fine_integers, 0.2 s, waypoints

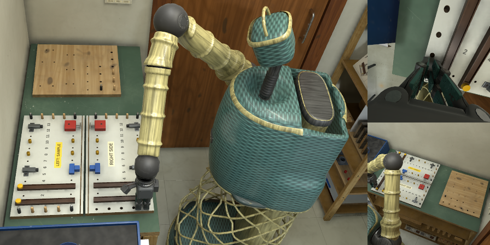R 447 273 43, 0 0 -100, 14 -99 0, 11. Base. Camera 479 1203 1472, -9 -69 -72, -99 -1 14
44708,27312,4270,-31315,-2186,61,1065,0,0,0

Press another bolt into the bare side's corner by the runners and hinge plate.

44670,27214,2878,-31361,-2227,-81,0,4,1,-1
